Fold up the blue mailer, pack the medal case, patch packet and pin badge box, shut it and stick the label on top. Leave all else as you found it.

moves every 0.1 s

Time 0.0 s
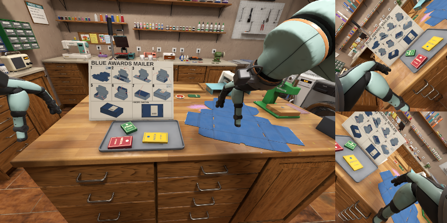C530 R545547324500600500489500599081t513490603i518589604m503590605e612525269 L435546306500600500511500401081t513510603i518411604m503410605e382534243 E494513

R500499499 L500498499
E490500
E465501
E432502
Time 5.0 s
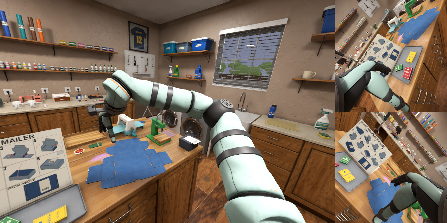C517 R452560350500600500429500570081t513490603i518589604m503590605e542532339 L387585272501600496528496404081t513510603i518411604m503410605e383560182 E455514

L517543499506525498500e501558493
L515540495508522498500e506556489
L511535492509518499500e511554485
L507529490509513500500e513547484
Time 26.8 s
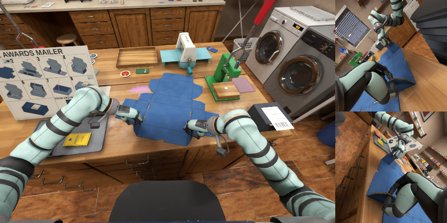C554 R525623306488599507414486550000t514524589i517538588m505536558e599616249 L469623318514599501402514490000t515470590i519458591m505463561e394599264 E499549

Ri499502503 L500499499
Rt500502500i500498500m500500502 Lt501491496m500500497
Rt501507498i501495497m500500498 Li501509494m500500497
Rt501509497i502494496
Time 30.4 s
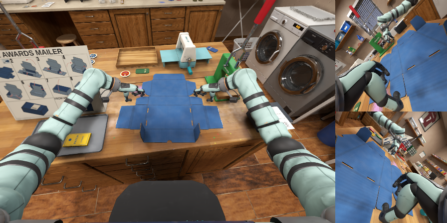C554 R545626357481598506407480532030t513510591i513569592m505537563e594601279 L463626357519598506408520467030t513490591i513432591m505463562e408596280 E499549

R499529524502502501500 L500528524
R499523511 L500523511
R499513501 L501514502
R500505498 L501506498
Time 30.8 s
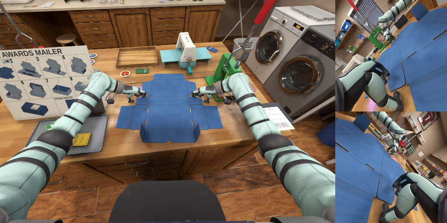C554 R545634362480598507408479533030t512510591i513569592m505537563e588602282 L463634362520598507408521467030t513490591i513432591m505463562e415597283 E499549

R500502498
hold
hold
R497501499t501499500 L504502498
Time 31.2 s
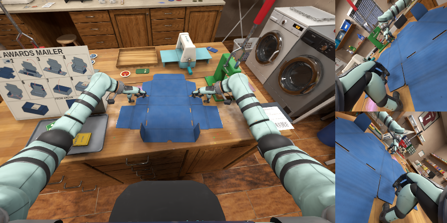C554 R545635363481598508408479533030t512510591i513569592m505537563e588602283 L463635363519598507408520466030t512490591i513432591m505463562e415597284 E499549

R495501499 L507501497
R494501499 L508501498t502501500
R494500498500499501500t502500500 L507500499
R495495498500498501500 L505496499500501499500
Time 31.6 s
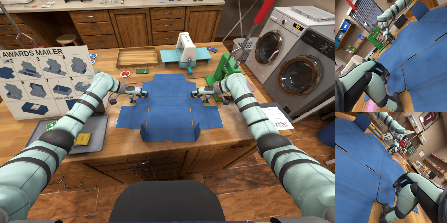C554 R543634362481598507408479533031t512509591i513569592m505537563e587602283 L466634362519598507408520467031t512491591i513432591m505463562e416598284 E499549

R496490498500497500500 L504490498500502499500t502500500
R495486498500497500500 L505486497500503499500
R494484497500496501500 L505485497500504500500t502498499
R493485497500496501500 L507485497500504500500t502497499
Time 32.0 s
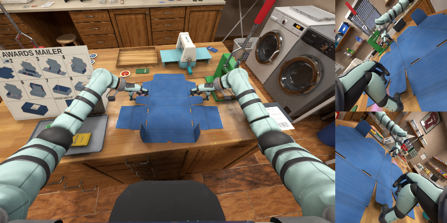C554 R542629362480598506406479527032t513508591i513569592m505537563e588600284 L467629361519598506406520471033t513492591i513432591m505463562e415596285 E499549

R492487498500496500500t502503499 L508486498500504499500t502496499
R491487498500497500500 L509487498500503499500
R489488498500498500500t502504499 L512488498500502500500t502496499
R485489499499500501500 L516489499500500500500t502496499
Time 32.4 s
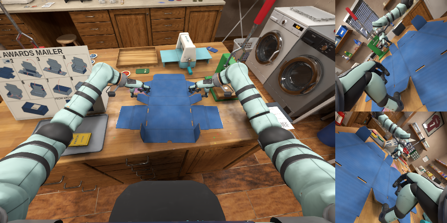C554 R539623362481598506405480524031t513509591i513569592m505537563e587597287 L470623362519598506405520475032t513491591i513432591m505463562e416593287 E499549

R480490500499504501500 L520490499500496499500t501496499
R477493500500507501500t501504499 L524493500500493499500t501496499
R477498501500507501500 L524498501500492499500
R485503501500505501500 L516503501
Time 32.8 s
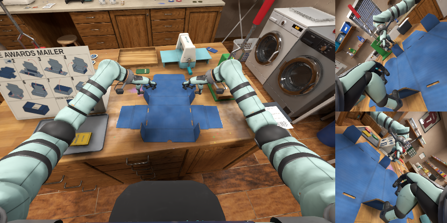C554 R530618363481598507407480532026t512514590i513569592m505537563e585597290 L478618363519598508408520467026t512486590i513432591m505463562e418593290 E499549

Rt502499500 L507506501
R498506501t502497501 L503507501t502502501
Rt502496501 Lt502504501
Rt501495502 Lt501505501
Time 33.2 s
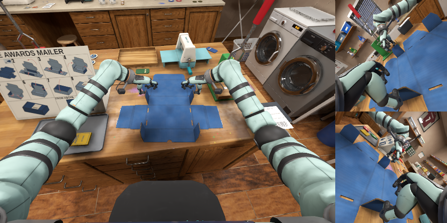C554 R530618363481598508408480533026t513514590i513569592m505537563e584597289 L479618363519598508408521467026t514485589i513432591m505463562e418593290 E499549

Rt501495502 Lt501506501
Rt501494501 Lt501506501
Lt501506501
Lt501506501
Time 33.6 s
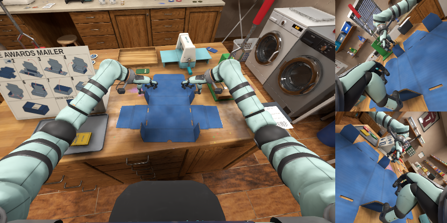C554 R530618363481598508408480533030t512510591i513569592m505537563e584597290 L479618363519598508408520467029t512489590i513432591m505463562e418593291 E499549

Rt503496501
R498508500
Lt503503501
hold
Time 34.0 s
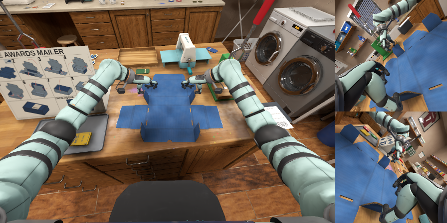C554 R530618363482598508408480533032t511509591i513569592m505537563e584597290 L479618363518598508408520467032t511492591i513432591m505463562e418593291 E499549

R496509500499501501500 L504509501499498499500
R487510501500505501500t504499500 L513511501499495499500
R480513502500508502500 L521513501500492498500t504501500
R479518502499510502500t505499500 L522519502500490498500t504501500
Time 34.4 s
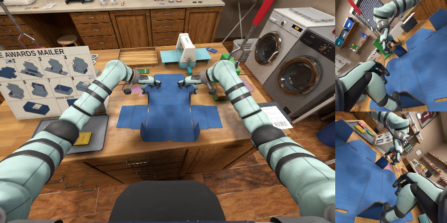C553 R524619364482598509411480540027t513513591i513569592m505537563e582598290 L485618364518598510411520459027t512487591i513432591m505463562e420593292 E499549

R481523503499511502500 L519524504499490498500
R483519504501511502500 L516524504500490498500
R487515500501510501500 L513516500501489499500
R491516496501510500500t499500500 L508515496501489499500
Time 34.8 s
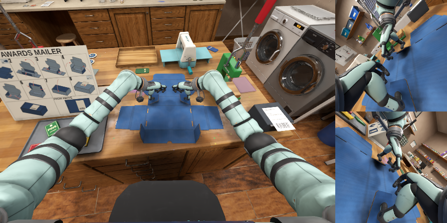C554 R518628363483598511419480554032t516508591i513569592m505537563e578603283 L491628363517598511419520444032t515492591i513431591m505463562e425598286 E499549

R496515497501510500500t498501500e490511490 L505515496501491499500t499500500
R498509499 L502509498501495500500t499499500
R500498500500499500500t498501500 L500497500501501500500t499499500
R502478499500491500500t498501499 L498478499500509500500t499499499
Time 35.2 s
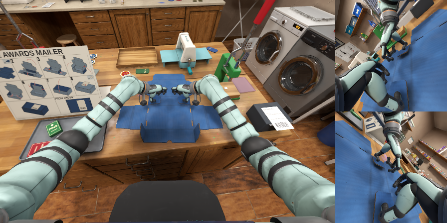C554 R517630364483598512420479557031t514509591i513569592m505537563e576606283 L492630364517598512421521442032t514491591i513431591m505463562e426601285 E499549

R508463497500485500500 L492464498500515500500t499499499
R520461496500483500500 L480461496500517500500
R528466490500486500500 L472466489500513500500t499499500
R526478473500496500500 L474478473500504500500
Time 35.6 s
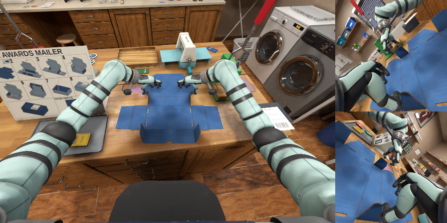C554 R526615360481598509411479540030t513510591i513569592m505537563e583599286 L483615359519598510411521459030t513490591i513431591m505463562e418593288 E499549

R523491459500503500500 L477491459499498500500e467512474
R526499456500501500500 L474499456499499500500
R532505461499496501500e527510469 L468506461499504500500
R537512470498490500500e524505473 L463512470499509500500
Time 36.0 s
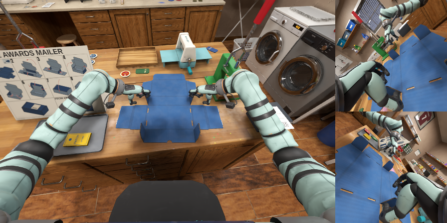C554 R539616343481598509410479538030t513510591i513569592m505537563e598604274 L470616343519598509411521461030t513490591i513431591m505463562e403598276 E499549

R541516478499487500500e522500478 L459516477499513500500
R544519485499487500500e519498483 L456519485499514500500
R543522490499487500500e513497489 L457522491499513500500
R536529495499489500500 L463530494499510500500
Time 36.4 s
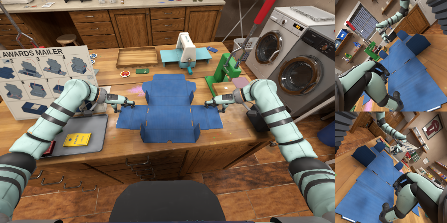C554 R557626337479598505405478521030t513510591i513569592m505537563e606604265 L452626337521598505405521478030t513490591i513431591m505463562e395598266 E499549

R527532497499493499500 L473532496499507500500
R514523498500497499500 L487523498
R504512499 L496512499500501501500
R500504499 L499504499
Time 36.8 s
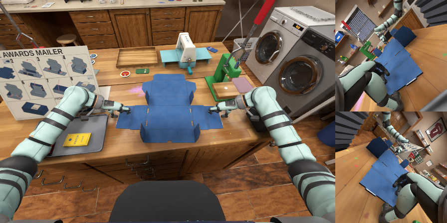C554 R562635337479598504404479516030t512511590i513569592m505537563e605606264 L447635337521598504404521483029t513489591i513431591m505463562e395600264 E499549

L500502499
Rt501499500 Lt500501500
hold
R499501499 L501502499
R497501497 L504501498t501502500
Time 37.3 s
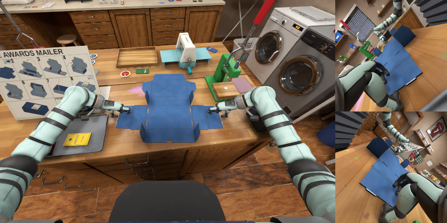C554 R562635337480598504403480516030t512510591i513569592m505537563e605606264 L447635337520598504404520483030t512489591i513431591m505463562e395600265 E499549

R495500497 L506501497
R495500498t502499501 L506501497
R495498498 L506499498
R496492498t502499500 L505492499
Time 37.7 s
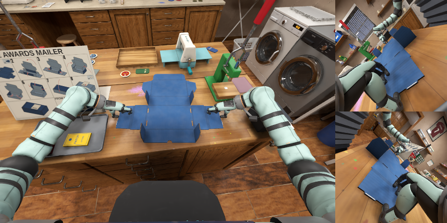C554 R560634336480598504403480516032t512508592i513569592m505537563e605606263 L449634336520598503404520483032t512492591i513431591m505463562e396600264 E499549

R496485499 L505486499
R495481499t501502499 L506482498
R493481498t501503499 L507481498t501498499
R490483498 L510482498t501497499
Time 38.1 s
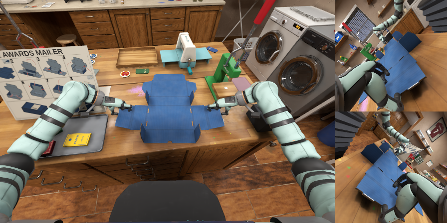C554 R559627336480598504403480516033t513507592i513569592m505537563e607603264 L451627336520598504404520483033t513493591i513431591m505463562e394598265 E499549

R488484499t501504499 L512484499t501496499
R487486500 L513487499t500497499
R487488500t499501500 L513488499t499499500
R486490499t499500500e494502506 L514489499t499501500
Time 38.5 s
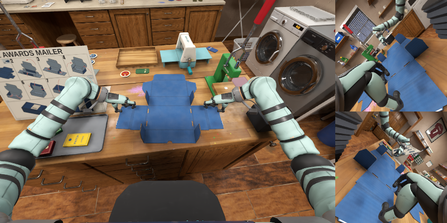C554 R553622336480598504404480516029t514511591i513569592m505537563e607602267 L457622336520598503404521483029t513489591i513431591m505463562e395596268 E499549

R485492498t499499500e492503506 L515491499
R484493498 L516494499
R487492499 L513493499
R497486499 L503486499
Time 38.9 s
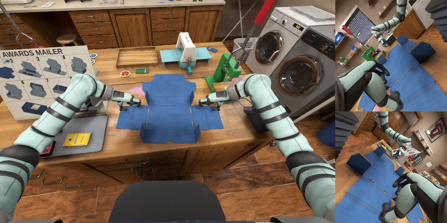C554 R547619336480598504404479516030t513510591i513569592m505537563e604602269 L462619336521598503404521483030t513490591i513431591m505463562e396596270 E499549

R507481499 L493481499
R514483499 L486482499e493493499
R516487499 L484487499
R510493499 L490493499
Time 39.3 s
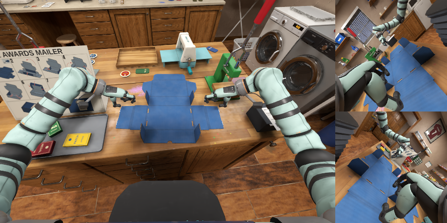C554 R553612336480598504404479517030t513510591i513569592m505537563e609598269 L457613336521598504404521483030t513490591i513431591m505463562e393593270 E499549

hold
hold
L500499499
R503504499 L497505498
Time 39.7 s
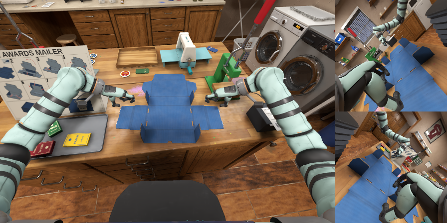C554 R553613336480598504404479516030t513510591i513569592m505537563e609598269 L456613336521598503404521483030t513490591i513431591m505463562e393592270 E499549

R513521499 L487521498
R521537499 L479536499
R521544499 L479544499
R515541499e489516491 L485541499
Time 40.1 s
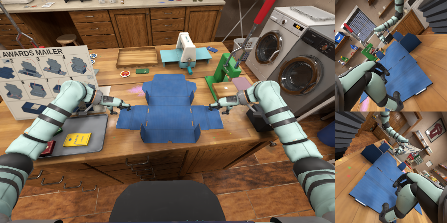C554 R561629336479598503404479516030t513510591i513569592m505537563e608603264 L448629336521598503404521483030t513490591i513431591m505463562e394598265 E499549

R508527499 L492527499
R502513499 L498513499
L500504499
hold
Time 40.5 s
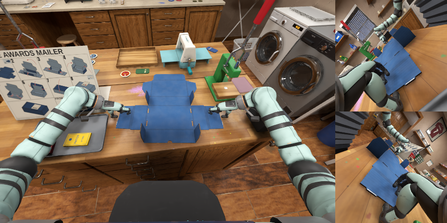C554 R562635337480598504404479516030t512510591i513569592m505537563e605606264 L447635336520598504404521483030t512490591i513431591m505463562e395600264 E499549

hold
R498501498 L503501498
R496500497 L506501497
R494500497t502500500 L507501498t502500500
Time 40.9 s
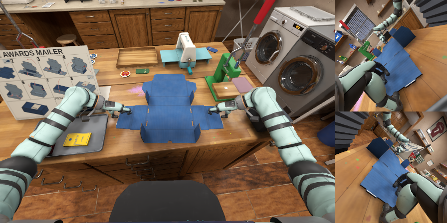C554 R561634336480598504403480516030t512510591i513569592m505537563e605606263 L448634336520598504404520483030t512490591i513431591m505463562e395601264 E499549

R495499498 L507500498
R496493499 L505494498
R496486499 L505486499
R495481499t502501500 L506481499
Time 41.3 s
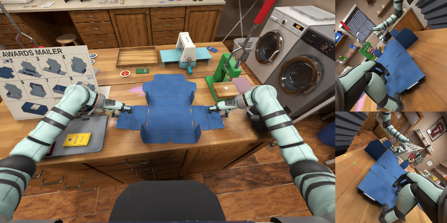C554 R560631335480598504403480516032t513508591i513569592m505537563e606605263 L450631335520598503404520483032t513492591i513431591m505463562e395600264 E499549

R493481498 L508481498
R490482498t501503499 L510482498t501497499
R488483499 L512483498
R488485500t500502499 L512486499t500498499
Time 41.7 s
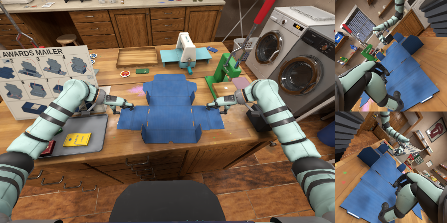C554 R556624336480598504403480516030t514510591i513569592m505537563e607603265 L454624335520598503404521483030t514490591i513431591m505463562e394597266 E499549

R487487499t499500500 L513488500t499500500
R486490499 L514489499
R486491499 L514491498
R485493499 L515493499e508503506
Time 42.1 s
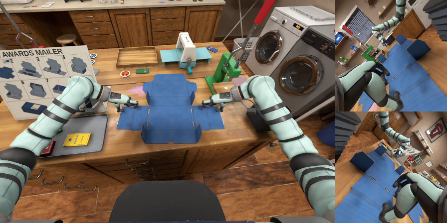C554 R550620336480598504404480517030t513510591i513569592m505537563e606602267 L460621335520598503404521483030t513490591i513431591m505463562e395596268 E499549

R486494499 L514493499
R494487499e497498505 L506487499
R504481499 L496481499
R513482498 L487482499
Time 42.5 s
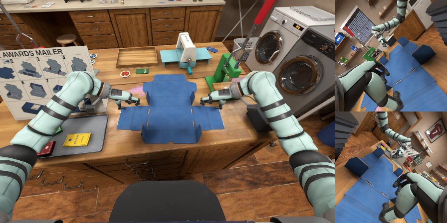C554 R549615336480598504404479517030t513510591i513569592m505537563e606601269 L461615335520598504404521483030t513490591i513431591m505463562e395595270 E499549

R517486498 L483486499
R512492499 L488492499
L496497499
hold
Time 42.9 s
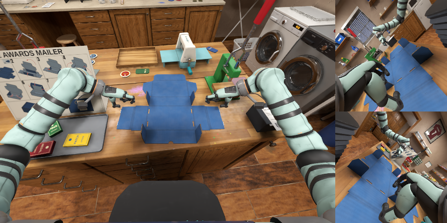C554 R553613336480598504404479516030t513510591i513569592m505537563e609598269 L457613335521598504404521483030t513490591i513431591m505463562e393592270 E499549

hold
R512517500 L490518499
R523536500 L480537499
R523544499 L480543498501499500500
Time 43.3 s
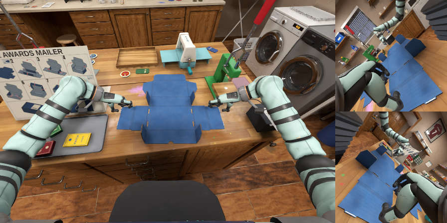C554 R559623336479598504404479516030t513510591i513569592m505537563e609601266 L451624335521598504404521482030t513490591i513431591m505463562e393596266 E499549

R518543499e489516491 L485542498
R510530499e490512496 L491530499
R503515499500500499500e494506499 L497516500500500501500
R500505500
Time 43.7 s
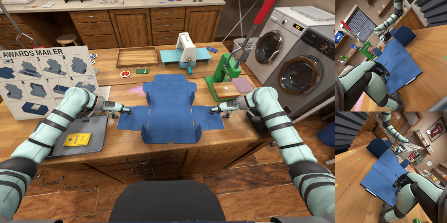C554 R563635336479598503404479516030t513510591i513569592m505537563e606606263 L448635336520598504404521482030t513489591i513431591m505463562e395601263 E499549

L500502499
hold
hold
R497501498 L503501498t501502500
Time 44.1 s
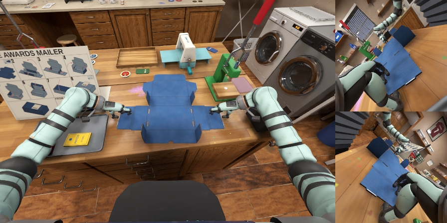C554 R563635337480598504403480516030t513510591i513569592m505537563e605606264 L448635336520598504404520482029t512489591i513431591m505463562e395601264 E499549

R495500497 L506500497
R494500497 L507500498
R495499498 L506499498t501501500
R496493499 L505493498
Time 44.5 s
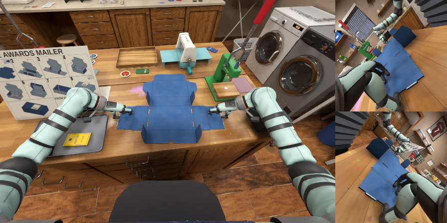C554 R562634336481598503403480516031t512509591i513569592m505537563e605606263 L450634335520598504404520482032t512491591i513431591m505463562e395601263 E499549

R496486499 L504486499
R495481499500500501500t501501499 L505482499t501499500
R493481499 L507481498t501497499
R490482498 L510482498
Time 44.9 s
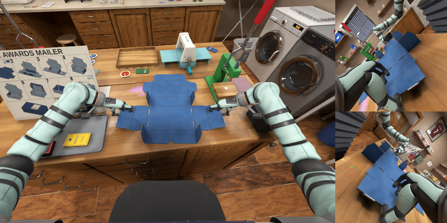C554 R560628336480598503403480516032t512508591i513569592m505537563e607604264 L452627335520598504404520482033t512493592i513431591m505463562e394599264 E499549

R488483498t501503499 L512484498e503499506
R486485499 L514486499t501495499
R485488499t501504499 L516488499t502495499
R483491499 L517491499
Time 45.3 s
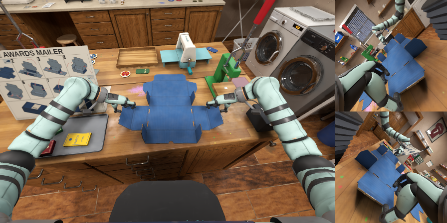C554 R555621336481598504403480516032t512509591i513569592m505537563e608602267 L456621335519598505404520482031t512491591i513431591m505463562e395597268 E499549

R482494500t502504499 L519494499t502495499
R481497500t502504499 L520497500t502496499
R483498500 L517499500
R492492500 L507493500t502500500
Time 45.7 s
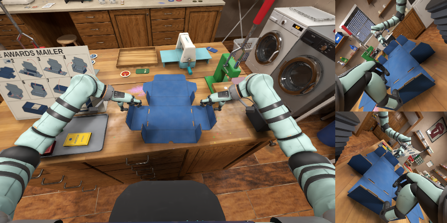C554 R549619336481598503403480516027t513513590i513569592m505537563e606602269 L463619335519598504404520482026t513486590i513431591m505463562e397597271 E499549

R502484500t501499500 L497485499t501502500
R512481499t500498501e507492501 L488481498t500503501
R517485497t499497501 L484484497t499503501
R511491497 L489491497
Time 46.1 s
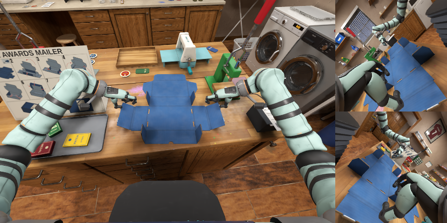C554 R554613335480598503404479516029t513511591i513569592m505537563e609599269 L458613334520598504404521482029t514489591i513431591m505463562e393593269 E499549

L496496498t499501500
hold
hold
R500499499 L500499500
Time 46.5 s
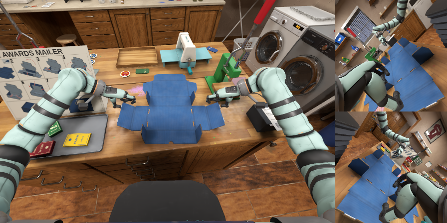C554 R554612335480598503404479516030t513510591i513569592m505537563e609598269 L458613334520598504404521482030t513490591i513431591m505463562e393592269 E499549

hold
hold
R500499498
hold
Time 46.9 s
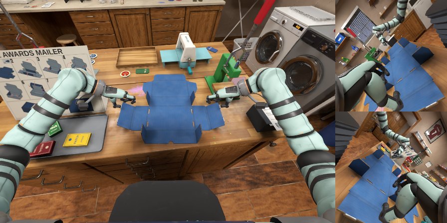C554 R554613335480598503404479516030t513510591i513569592m505537563e609598269 L458612335520598504404521482030t513490591i513431591m505463562e393593269 E499549

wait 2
Rt501499503i500502504m500500503
Rt501493509i501509510m499501517
Rt501486512i502516512m498519535
Rt498482509i503514509m498546538
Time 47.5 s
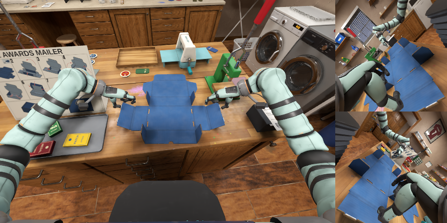C554 R554613335480598503404479516049t514501601i514582603m504543589e609598268 L458612335520598504404521482030t513490591i513431591m505463562e393592269 E499549

Rt500487505i505510503m499546526
Rt500492501m500535509
Rt500497500m500517500
Rm500508499
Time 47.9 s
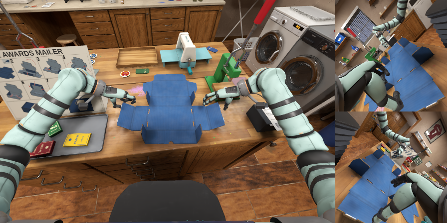C554 R554613335480598503404479516081t513490603i518587605m503587606e609598268 L458612335520598504404521482030t513490591i513431591m505463562e393592269 E499549

Ri500502499
Lt500502503i499498504
Lt503507509i499491510
Lt499513512i499484512
Lt498517510i500485509
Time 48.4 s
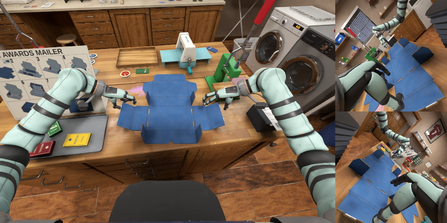C554 R554613335480598503404479516081t513490603i518586605m503589605e609598268 L458612335520598504404521482041t515496599i512422601m505463562e393593269 E499549

Lt499513505i501489503
Lt500508501
Lt501504499
hold
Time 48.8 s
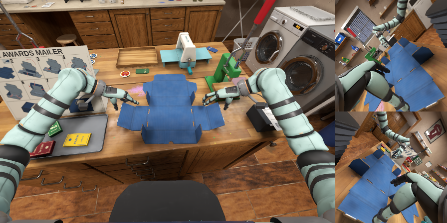C554 R554613335480598503404479516081t513490603i518586605m503589605e609598268 L458612335520598504404521482059t513509604i513412604m505463562e393593269 E499549

Lt500501500
hold
hold
hold
